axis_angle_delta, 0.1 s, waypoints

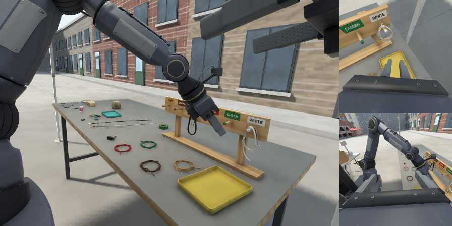R 389 -164 1199, -11 97 -24, 99 11 -1, 110. L 600 20 995, 58 -27 -77, -47 -88 -5, 20. Camera 186 -308 1152, 56 80 -22, 82 -57 5

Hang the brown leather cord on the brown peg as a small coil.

right position: 0.0 0.0 0.0; rotation: -0.61 -0.66 0.43 0.1
left position: -2.5 3.3 -1.3; rotation: 0.19 0.23 -0.95 10.0
